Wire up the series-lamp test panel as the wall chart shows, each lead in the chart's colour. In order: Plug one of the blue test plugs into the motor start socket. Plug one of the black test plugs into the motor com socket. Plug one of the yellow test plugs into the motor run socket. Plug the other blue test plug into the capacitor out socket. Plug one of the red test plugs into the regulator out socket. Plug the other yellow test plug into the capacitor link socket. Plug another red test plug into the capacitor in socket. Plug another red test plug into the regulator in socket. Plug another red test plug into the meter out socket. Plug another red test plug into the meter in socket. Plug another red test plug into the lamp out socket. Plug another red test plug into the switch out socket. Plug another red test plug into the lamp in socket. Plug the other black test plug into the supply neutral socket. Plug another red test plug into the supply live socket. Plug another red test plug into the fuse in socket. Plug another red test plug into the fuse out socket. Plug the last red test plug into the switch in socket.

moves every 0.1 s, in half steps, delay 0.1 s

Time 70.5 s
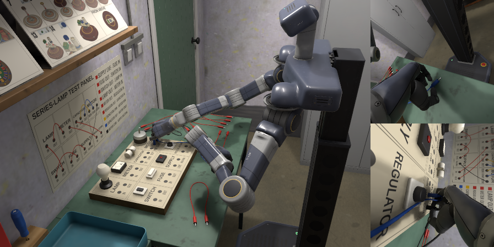C530 R455709579458569558417497444000t516537606i518557609m506545562r490543556l478541551e554680616 L528715519499600502418500443010t517471606i518435607m507456574r490460566l479461560e533674436

R504512500t505519488i505480485m500500501l500500501 L500480494
R502502501505500493500t503510495i502489492m500499505r500500503l501499502 L499458487
R502500501t502498499i500502497m500499506r500498508l501499504 L484434474500494500500e495466481
Rt501493502i499507499m500498508r500498506l501498507 L467418463500486500500e494454476
Rt501492503i499508500m500500504 L454416454498472499500
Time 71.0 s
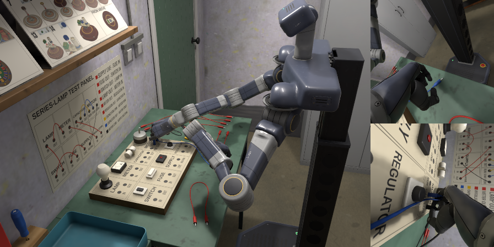C530 R454709579460570560417500444002t517534605i518560607m507543569r490541562l479540555e553679616 L524702513498600502421500439010t517471606i518435607m507456574r490460566l479461560e532667432

R503496497t500494501m500500504r500500503 L444422446499460497500
R505480493t500498499i500502500m499502507r500500503l500500502 L440432440499454497500
R507458494t500500499m499502507r500500504 L442442441498454499500e528468468
R510426502i500499500m499502505r500499502 L449456450498458499500e524472473
R514400518m500501500 L460468461498464499500e518480481
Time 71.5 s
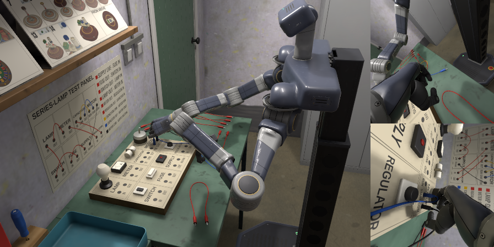C530 R455700578460569560417500444011t517529606i518566608m506544577r490540567l479539560e552676617 L508685498499600500450500413010t517471606i518435607m507456574r490460566l479461560e539659423

R534396545495504496500m500500498 L473476475498476499500e511486489
R551404574488508493500 L483484483500488500500e504490495
R561428586477514487500m500499498 L492492493
R562450589471520482500 L498498499500498500500
R562468589465524480500e535498542
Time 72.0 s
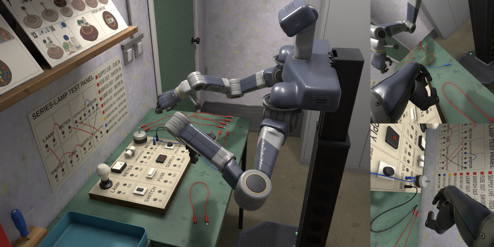C530 R469678596471581552412499452010t517529606i518565608m506544574r490540567l479539560e557670629 L503681494500600500461500408010t517471606i518435607m507456574r490460566l479461560e541657421

R564482589462526481500e542504540
R565494592462526483500
R565502592461526485500 L504498501
R565508588458526486500
R560512582459524488500
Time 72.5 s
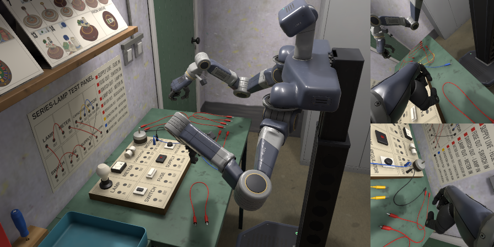C530 R487678619493597522403499474010t517529606i518565608m506543574r490540567l479539560e571675638 L503681494500600500462500408010t517471606i518435607m507456574r490460566l479461560e541657421

R551514572465520491500
R541514559472516494500
R531512542483512495500
R521510528493506497500
R512504513
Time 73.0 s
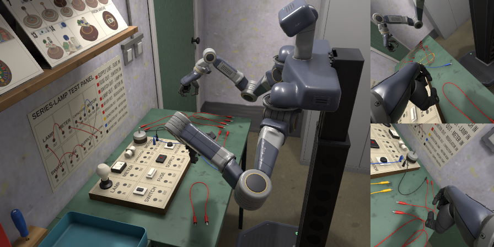C530 R497681632500600500401500487010t517529606i518565608m506543574r490540567l479539560e580681639 L503681494500600500462500408010t517471606i518435607m507456574r490460566l479461560e541657421

R505500504500500500500
hold
hold
B500496500
R503500499 B500483500
B500467500
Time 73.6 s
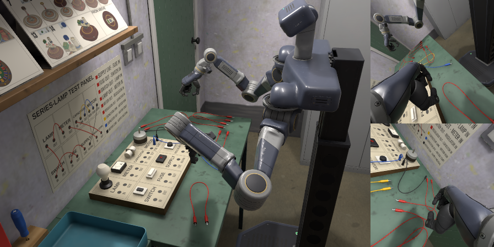C530 R497681633500600501401500487010t517529606i518565608m506543574r490540567l479539560e581681642 L504682495500600501462501408010t517471606i518435607m507456574r490460566l479461560e542657424

B501456501
B501453500
B500457500
B500470500
B500488501
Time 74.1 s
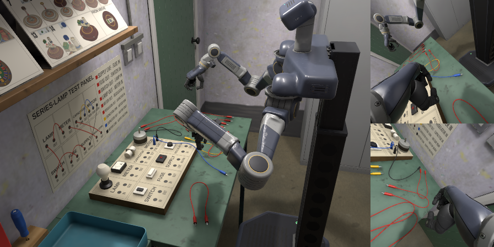C530 R504682657500600499401500487010t517529606i518565608m506543574r490540567l479539560e588681663 L511681519500600500461500408010t517471606i518435607m507456574r490460566l479461560e548657445

hold
hold
hold
hold
L505496509
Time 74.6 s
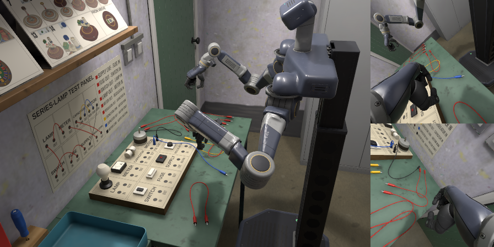C530 R504681655500600501401500487010t517529606i518565608m506543574r490540567l479539560e587681663 L510682517500600501462501408010t517471606i518435607m507456574r490460566l479461560e548657445

hold
hold
hold
hold
L503486503499494502500
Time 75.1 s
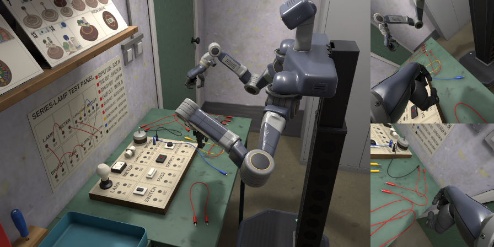C530 R504681656500600500401500487010t517529606i518565608m506543574r490540567l479539560e587681663 L511681518500600500462500408010t517471606i518435607m507456574r490460566l479461560e549657445

L502474507499486502500
L499474514500474500500
L497480525500464500500
L495486530500456500500e504490495
L494490532500452500500e507486492
